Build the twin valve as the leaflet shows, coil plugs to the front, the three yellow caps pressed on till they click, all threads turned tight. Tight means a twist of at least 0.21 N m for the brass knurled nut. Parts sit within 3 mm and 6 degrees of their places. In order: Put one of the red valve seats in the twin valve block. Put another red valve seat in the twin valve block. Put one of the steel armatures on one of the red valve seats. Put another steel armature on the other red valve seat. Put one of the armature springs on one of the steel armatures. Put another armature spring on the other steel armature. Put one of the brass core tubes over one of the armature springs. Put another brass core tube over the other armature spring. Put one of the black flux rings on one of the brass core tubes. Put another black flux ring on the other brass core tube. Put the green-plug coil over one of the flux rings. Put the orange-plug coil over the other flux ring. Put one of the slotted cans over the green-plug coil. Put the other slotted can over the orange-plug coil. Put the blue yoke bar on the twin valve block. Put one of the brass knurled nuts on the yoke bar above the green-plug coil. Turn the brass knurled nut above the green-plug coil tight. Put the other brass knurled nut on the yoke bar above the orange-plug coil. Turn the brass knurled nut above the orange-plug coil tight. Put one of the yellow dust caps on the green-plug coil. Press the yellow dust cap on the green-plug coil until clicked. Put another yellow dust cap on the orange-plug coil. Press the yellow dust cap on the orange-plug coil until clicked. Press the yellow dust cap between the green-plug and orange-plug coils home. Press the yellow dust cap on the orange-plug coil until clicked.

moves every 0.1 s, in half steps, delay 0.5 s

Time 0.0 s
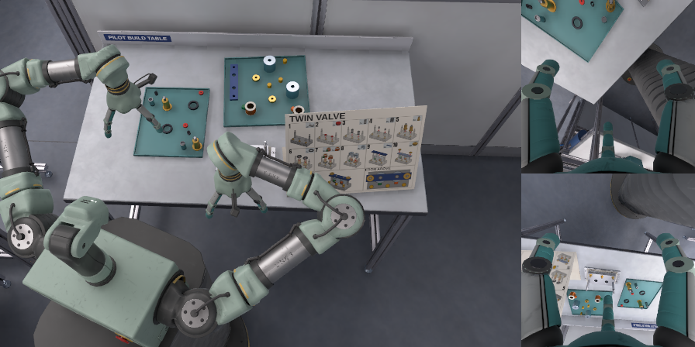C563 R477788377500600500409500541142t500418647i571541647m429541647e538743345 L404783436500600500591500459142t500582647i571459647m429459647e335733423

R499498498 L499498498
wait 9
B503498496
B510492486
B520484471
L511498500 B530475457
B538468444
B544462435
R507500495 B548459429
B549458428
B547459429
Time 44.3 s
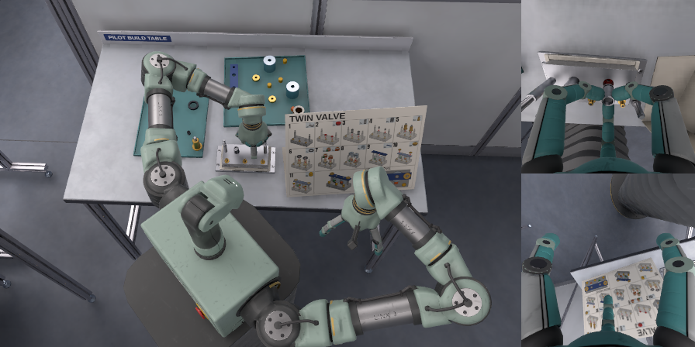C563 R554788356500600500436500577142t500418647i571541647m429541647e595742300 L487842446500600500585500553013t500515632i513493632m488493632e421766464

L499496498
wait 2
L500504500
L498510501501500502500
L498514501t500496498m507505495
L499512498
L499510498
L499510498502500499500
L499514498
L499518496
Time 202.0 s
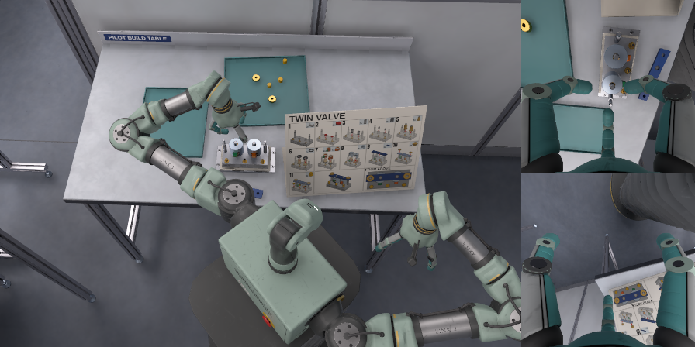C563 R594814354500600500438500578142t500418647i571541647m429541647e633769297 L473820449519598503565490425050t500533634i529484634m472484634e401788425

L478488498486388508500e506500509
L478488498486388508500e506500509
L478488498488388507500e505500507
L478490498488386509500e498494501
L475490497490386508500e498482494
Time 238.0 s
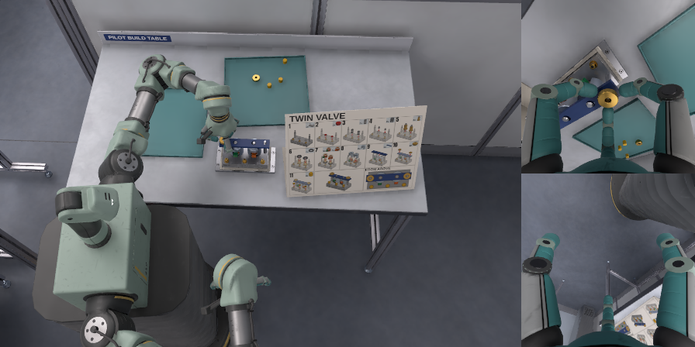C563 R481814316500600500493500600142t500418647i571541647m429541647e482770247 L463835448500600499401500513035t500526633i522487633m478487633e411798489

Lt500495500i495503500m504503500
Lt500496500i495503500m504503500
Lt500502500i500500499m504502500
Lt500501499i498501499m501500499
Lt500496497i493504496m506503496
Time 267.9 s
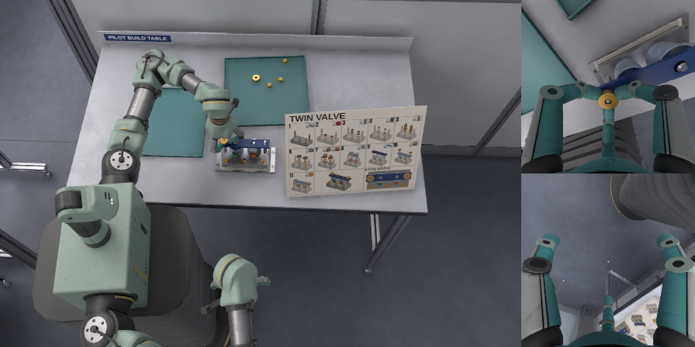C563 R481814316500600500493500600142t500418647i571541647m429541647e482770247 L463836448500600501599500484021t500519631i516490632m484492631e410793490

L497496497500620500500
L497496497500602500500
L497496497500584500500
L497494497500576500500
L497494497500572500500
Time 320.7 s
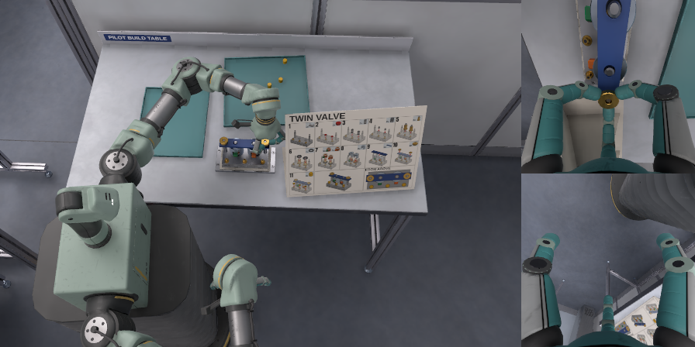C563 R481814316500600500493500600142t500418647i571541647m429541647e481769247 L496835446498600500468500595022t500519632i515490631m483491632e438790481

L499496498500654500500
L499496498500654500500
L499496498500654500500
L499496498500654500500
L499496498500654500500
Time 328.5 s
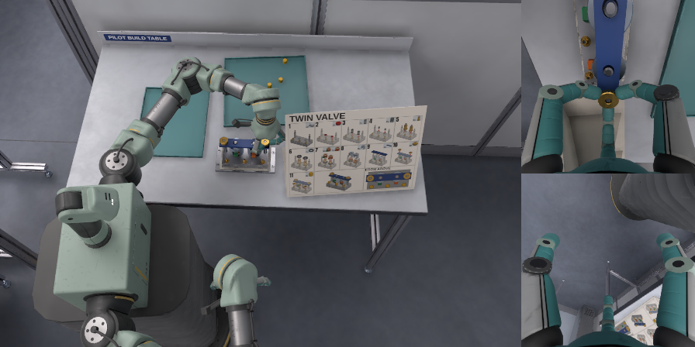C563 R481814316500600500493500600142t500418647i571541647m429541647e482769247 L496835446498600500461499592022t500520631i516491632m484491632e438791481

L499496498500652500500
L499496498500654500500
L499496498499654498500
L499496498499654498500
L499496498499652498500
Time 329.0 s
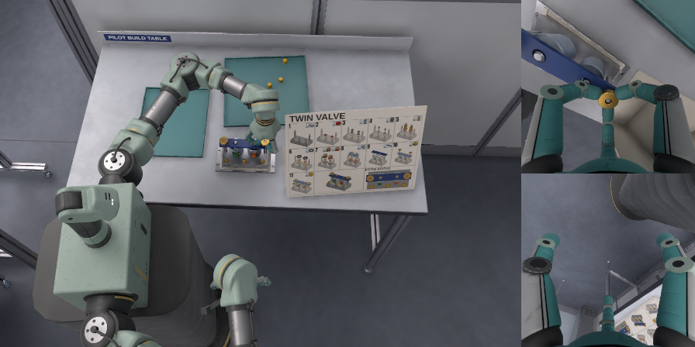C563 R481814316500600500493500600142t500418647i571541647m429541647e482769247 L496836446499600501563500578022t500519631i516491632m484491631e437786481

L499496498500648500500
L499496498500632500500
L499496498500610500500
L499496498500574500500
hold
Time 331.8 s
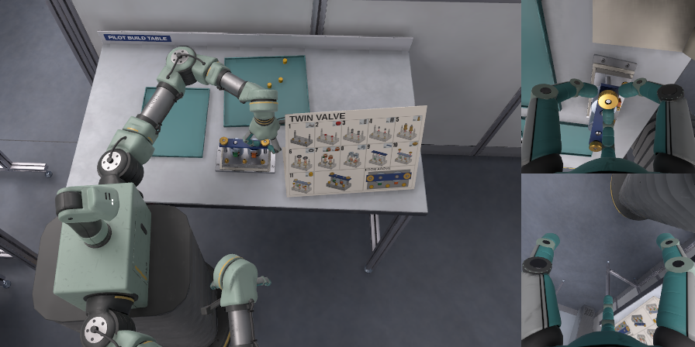C563 R481814316500600500493500600142t500418647i571541647m429541647e482769247 L496836446501600500564500423034t500525632i521488632m478488632e435781482

L497496497500354500500
L497496499500354500500
L497496499500354500500
L499498498500354500500
L499498498502352499500
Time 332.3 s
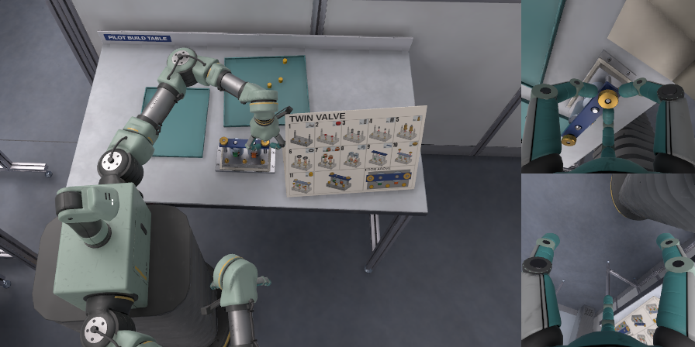C563 R481814316500600500493500600142t500418647i571541647m429541647e482769247 L496836446501600501593500464034t500525632i521488632m478488632e436783481

L497498499500352500500e507514497
L497496499500352500500
L497496497500354500500
L497496499500354500500i501499501
L499498498500354500500
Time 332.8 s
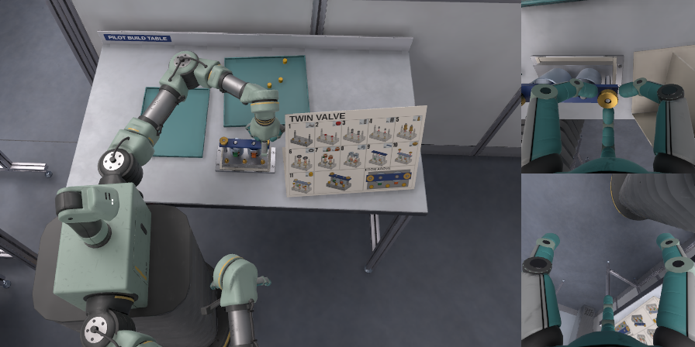C563 R481814316500600500493500600142t500418647i571541647m429541647e482769247 L496836446499600501579500562034t500525632i521488632m478488632e437787481

L497498499500352500500
L497498499500352500500
L497496497500352500500
L497496497500356500500
L499496496500372500500
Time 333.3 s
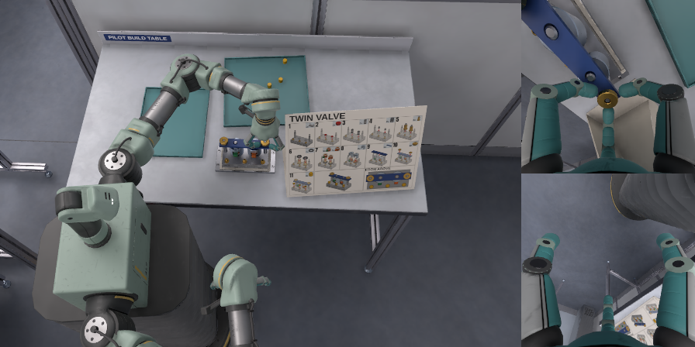C563 R481814316500600500493500600142t500418647i571541647m429541647e482769247 L496835446498600500496500600034t500525632i522488632m478488632e437790481

L499498496500394500500
L499498498500430500500
hold
L497498499500484500500
hold
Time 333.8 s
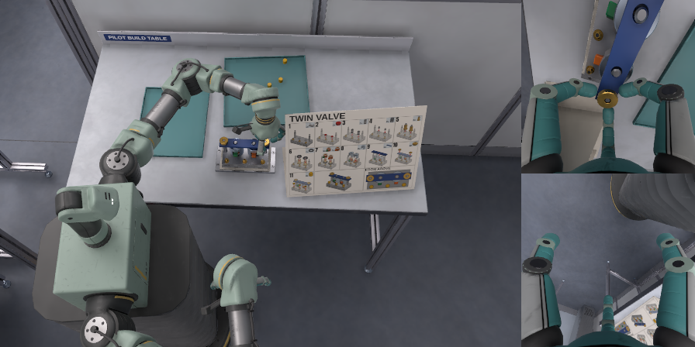C563 R481814316500600500493500600142t500418647i571541647m429541647e482769247 L496835446499600499417500556035t500525633i522487633m478488632e438794481

L497496497
hold
Lt500496501i496502500m503501501
Lt500495500m504502500
Li495503500m504502500
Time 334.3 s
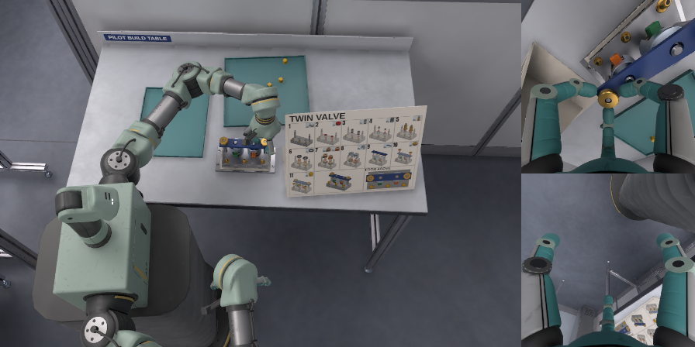C563 R481814316500600500493500600142t500418647i571541647m429541647e482769247 L496836446499600498402500520035t500525632i522487633m478488632e438796481

Lt500496500i495503500m505503500
Lt500502500i495503500m504502500
Lt500501500i499501499m501500500
Lt500495496i491505493m508504494
Lt500488493i484509487m516509488
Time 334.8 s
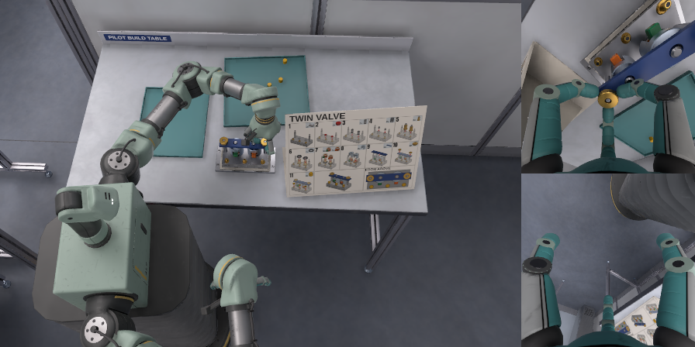C563 R481814316500600500493500600142t500418647i571541647m429541647e482769247 L496835446499600498402500520027t500521633i519489633m481489632e438796481

L497498499500504500500t500484490i479512482m521512483
L497496499500524500500t500486491i480512484
L497496499500548500500i480511484m519511485
L497494499500582500500
L497494499500606500500
L497494499500624500500
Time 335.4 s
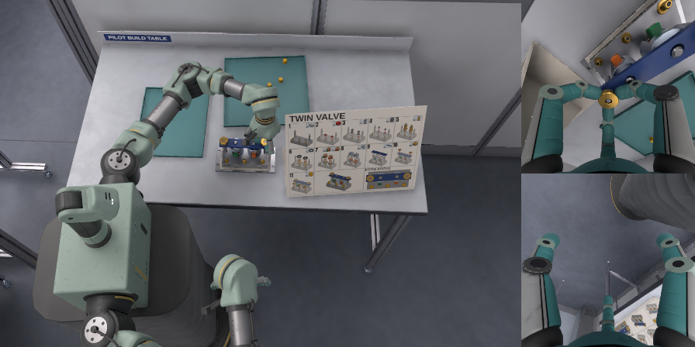C563 R481814316500600500493500600142t500418647i571541647m429541647e482769247 L496836446499600498402500520021t500519631i516491632m485491631e438796481

L497494499500632500500
L499494498500636500500
L499494498500636500500
L499494498499638498500
L499494498499638498500
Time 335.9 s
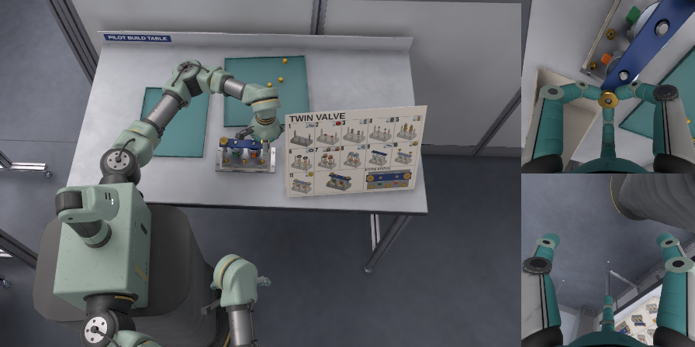C563 R481814316500600500493500600142t500418647i571541647m429541647e482769247 L496836446498600499418499557021t500519631i516491631m484491631e438794481

L499494498499638498500
L499494498500638500500
L499494498500636500500
L499494498500634500500
L499494498500618500500
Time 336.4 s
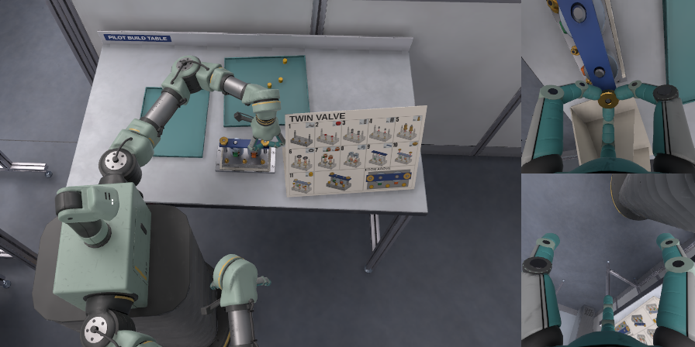C563 R481814316500600500493500600142t500418647i571541647m429541647e482769247 L496836446498600500499500600021t500519631i516491631m484491631e437789481

L499494498500598500500m520509485
L499494498500582500500
L499494498499574498500
L499494498499570498500i482514485m521507485
L499494498499570498500
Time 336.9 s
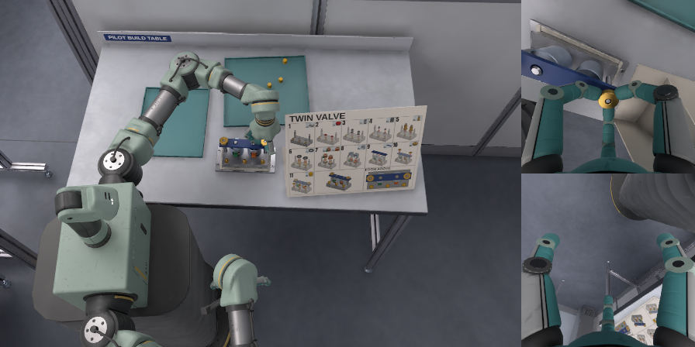C563 R481814316500600500493500600142t500418647i571541647m429541647e482769247 L496836446499600501570500572021t500519631i515490631m484492631e437786481

L499494496502570499500i484516485
L499494496502566499500
L499494496500550500500i485518485m523504485
L499494498500530500500
hold
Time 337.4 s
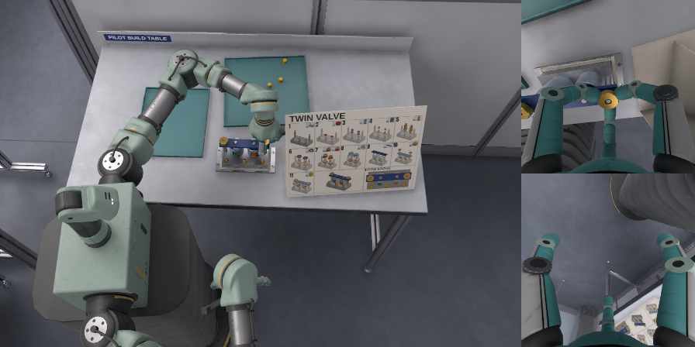C563 R481814316500600500493500600142t500418647i571541647m429541647e482769247 L496836446500600501597500522021t500519631i513488631m483493631e436784481

Li486521484m522500486
hold
hold
L500494500500510500500i487523483m523499486
L500494500500520500500
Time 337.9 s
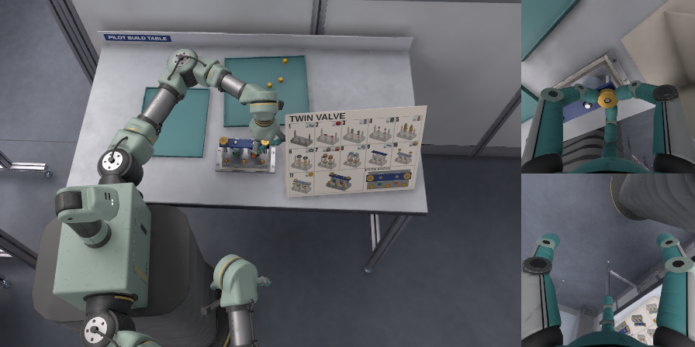C563 R481814316500600500493500600142t500418647i571541647m429541647e482769247 L496836446500600501600500493020t500519631i513486632m483496631e436783481

L500494500500528500500m523498486
L500494500500528500500
L500494500500522500500i487524483m523497486
hold
Li488525482m524496486
hold
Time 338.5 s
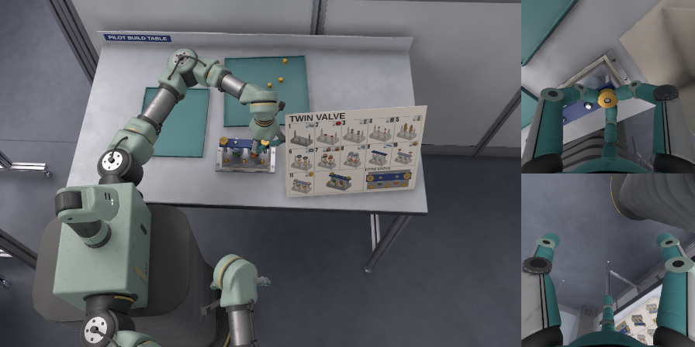C563 R481814316500600500493500600142t500418647i571541647m429541647e482769247 L496836446500600502599500487020t500519631i513486632m484496631e436783481

Lt500486491i488526482m521499487
Lt500485490m512508492
Lt500488493i489518487m506507495
Lt500496498i496506497m502503499
Lt500501500i501500500m500499500
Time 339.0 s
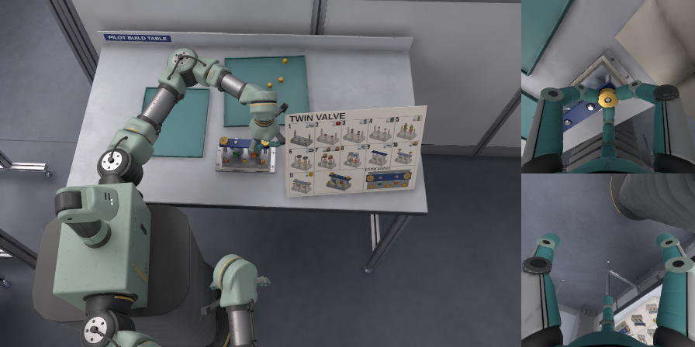C563 R481814316500600500493500600142t500418647i571541647m429541647e482769247 L496836446500600502597500477020t500520632i513488631m492485629e436783481

Lt500502500i502499500m499499500
Lt500503499i503500499m498499499
Lt500504500i504500499m497499499
Lt500503500i507500500m490500501
Lt500501501i507500501m488500503
Li505501501m488504503
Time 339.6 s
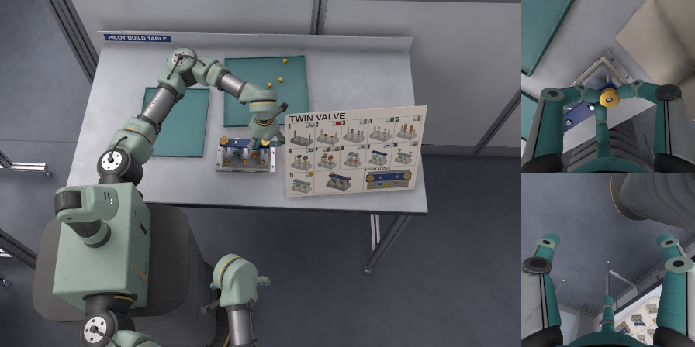C563 R481814316500600500493500600142t500418647i571541647m429541647e482769247 L496835446501600501597500476023t500522632i513486632m493483629e436783481

Lm493504502
Lm497504501
hold
L497498499500498500500
L497496499500484500500
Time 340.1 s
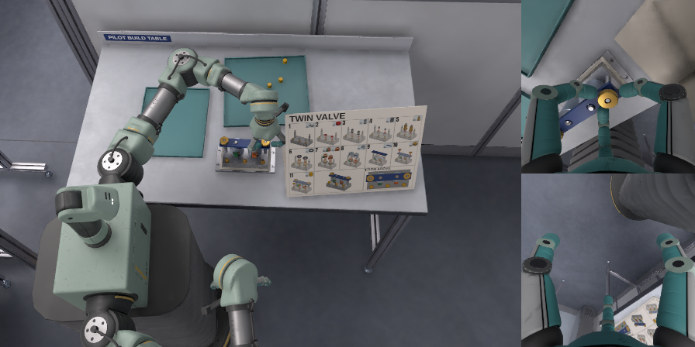C563 R481814316500600500493500600142t500418647i571541647m429541647e482769247 L497835446500600501597500476034t500526632i521486632m483482631e436783481

L497496499500470500500
L497496499500458500500
L497496499500454500500
L499496498502464499500
hold
L499496496
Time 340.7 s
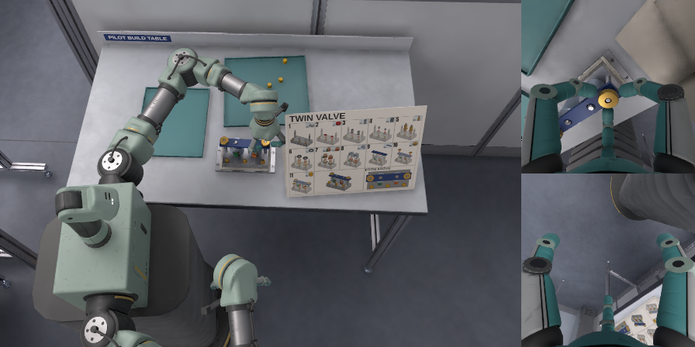C563 R481814316500600500493500600142t500418647i571541647m429541647e482769247 L496835446500600501598500481035t500525632i522487632m478487632e436783481

hold
hold
hold
Lt500496500i497502500m503502500
Lt500495500i496502500m504503500
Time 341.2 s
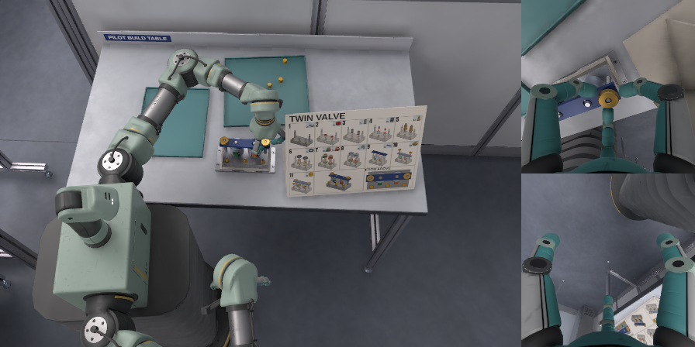C563 R481814316500600500493500600142t500418647i571541647m429541647e482769247 L497835446500600502600500502035t500525632i522487632m478487632e436783481

Li496503500
Lt500497500i496503500m504502500
Lt500502500i496502500m504502500
Li500499500m504502500
Lt500495497i492504495m507504495
Lt500488493i485509489m514508489
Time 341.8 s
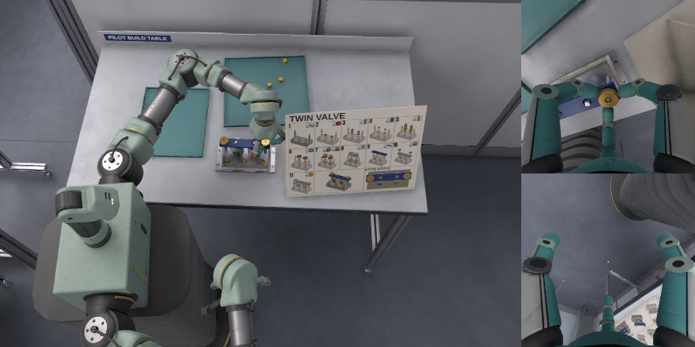C563 R481814316500600500493500600142t500418647i571541647m429541647e482769247 L496835446500600502600500503030t500522632i520488632m480488632e436783481

L499498498499502498500t500490494i487508490m513507490
L499496498499512498500t500491495i487508491
L497494499499526498500t500490495i487509491m514508491
L497494499500542500500
L499496498500554500500
L499496498500554500500t500490494m513507491
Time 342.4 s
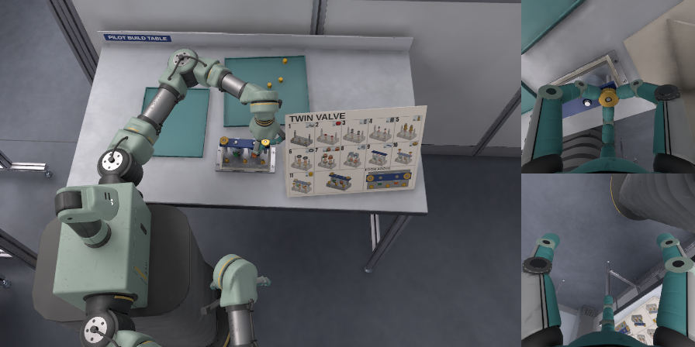C563 R481814316500600500493500600142t500418647i571541647m429541647e482769247 L496835446500600502600500502022t500520631i516490632m484491631e436783481

L499496498500548500500t500489493i486512489m516507489
L499496498500542500500t500488492i485514487m519507487
L499496498500536500500t500486491i483515485m521507485
L499494496500526500500i484515485m522506485
L499494496500516500500m522505485
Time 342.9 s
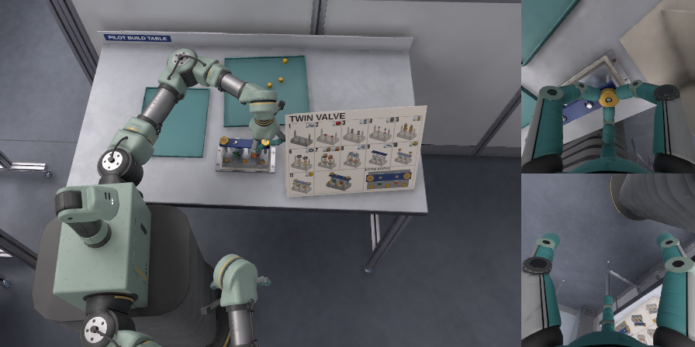C563 R481814316500600500493500600142t500418647i571541647m429541647e482769247 L496835446501600502599500486022t500520632i515489631m484492631e436783481

Li486517486
hold
Lm523504485
hold
Li487518486m523503485
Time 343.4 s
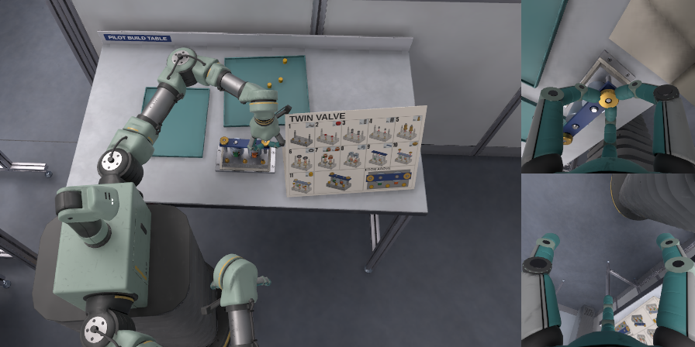C563 R481814316500600500493500600142t500418647i571541647m429541647e482769247 L496835446501600501591499459021t500519631i513487631m482495631e435782482

hold
L497494497500510500500
L497494497500522500500i487519485m524502484
L497494497500534500500
L497496497502540499500
L497496499502536499500i487520485m523502485
Li487521485m521501487
L503496501500514500500
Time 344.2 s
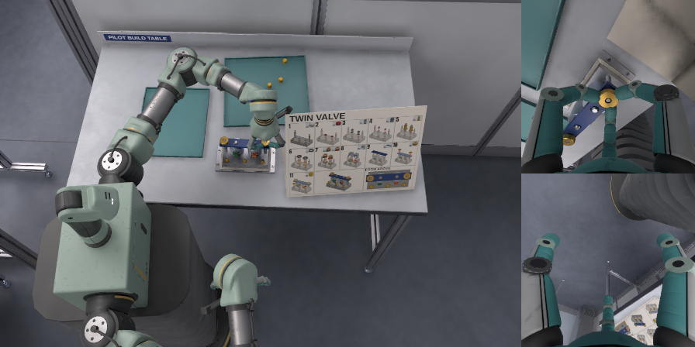C563 R481814316500600500493500600142t500418647i571541647m429541647e481769247 L496835446501600501589499455021t500519631i513487631m483494631e435782482

hold
Li487523484m521499487
hold
hold
L503496501500510500500
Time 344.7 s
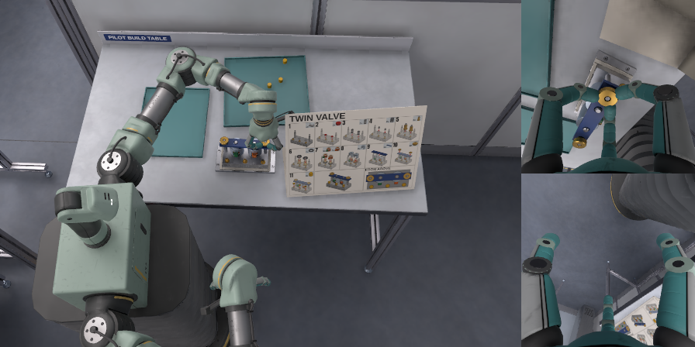C563 R481814316500600500493500600142t500418647i571541647m429541647e482769247 L496835446501600501579500439020t500519631i514487631m486495630e435782482

L502496499500516500500t500485490i488523484m515506489
L502496499500522500500
L502496499500522500500
L502496499502518499500i489524484m514508490
hold
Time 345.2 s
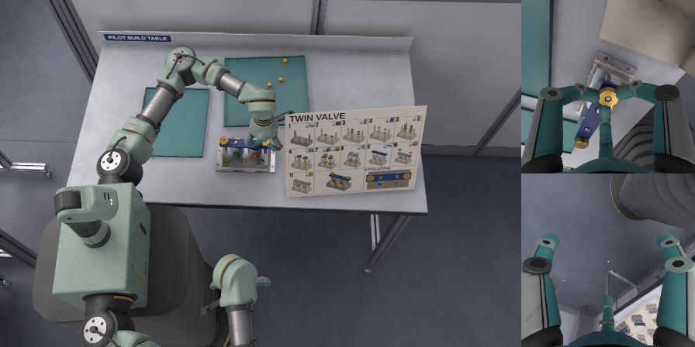C563 R481814316500600500493500600142t500418647i571541647m429541647e482769247 L496835446501600501578500438020t500520631i513487631m490488630e435782482

Li490523485m510511492
hold
L500494496500502500500
Lt500484489i491523485m509511492
hold
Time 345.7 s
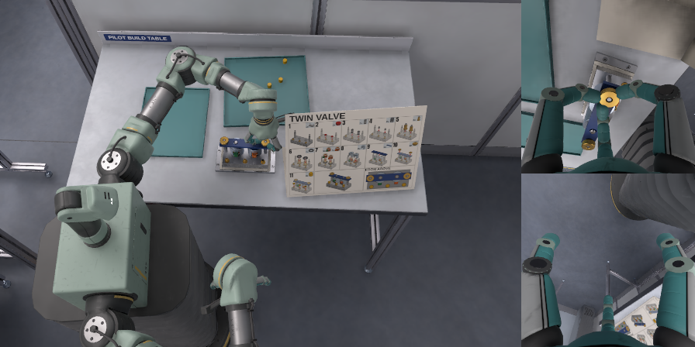C563 R481814316500600500493500600142t500418647i571541647m429541647e482769247 L496836446501600500571499430020t500521632i512488630m492486629e435781482

Lt500487492i491517489m507508494
L502496495t500495497i497505497m503503498
Lt500501500i500499500m500499500
Lt500502500i502499500m499499500
Lt500503500i503500500m498499500
Lt500504500i504500500m497499500
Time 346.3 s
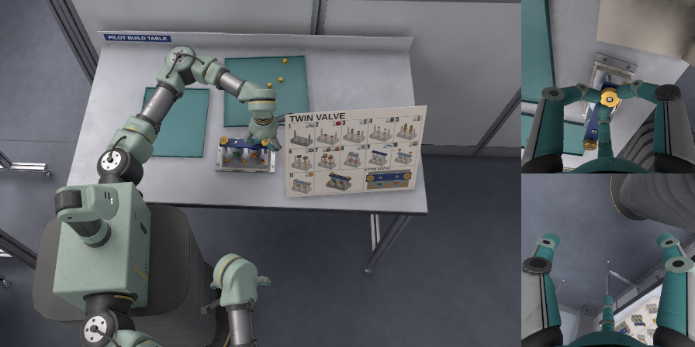C563 R481814316500600500493500600142t500418647i571541647m429541647e481769247 L496835446502600500571499429020t500521632i512489631m492487630e435781482

Lt500504500i508499500m490498500
Li509499500m487500501
Li507501501m488502502
Lm495503501
Lt500500501i501502501m499502501
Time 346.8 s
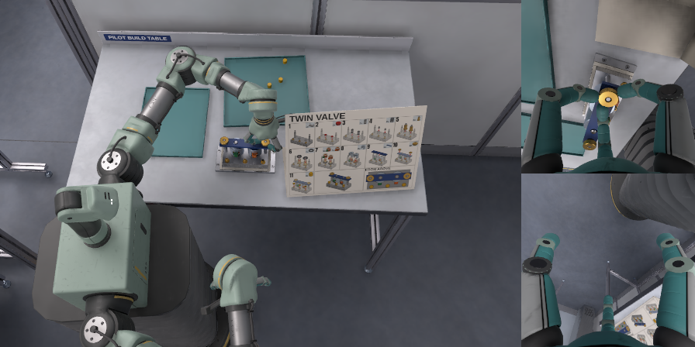C563 R481814316500600500493500600142t500418647i571541647m429541647e481769247 L496835446502600501570499429028t500525632i515485631m489484631e435781482

hold
hold
hold
L497496499500496500500
L497496497500490500500
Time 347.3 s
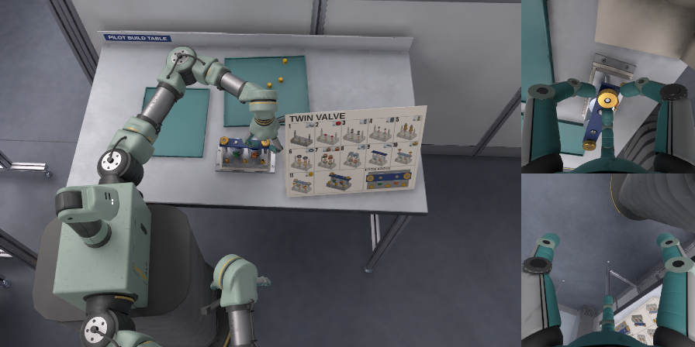C563 R481814316500600500493500600142t500418647i571541647m429541647e482769247 L497835446501600501570499429038t500527633i523487632m477486633e435781482

L497492497500478500500
L497490497500464500500
L495486498500452500500
L495482498500446500500
L493478499500448500500
L488476498500452500500
L482474499500464500500
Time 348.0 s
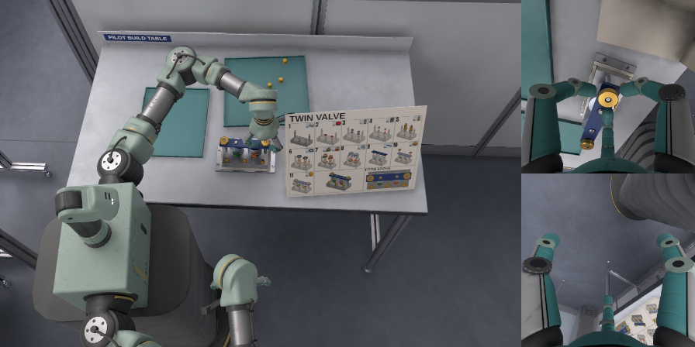C563 R481814316500600500493500600142t500418647i571541647m429541647e482769247 L496835446501600501576499435038t500527633i523487632m477486633e435781482

L476470499502474499500
L465468503
L454466510500498500500
L443466519500508500500
L440464533500518500500
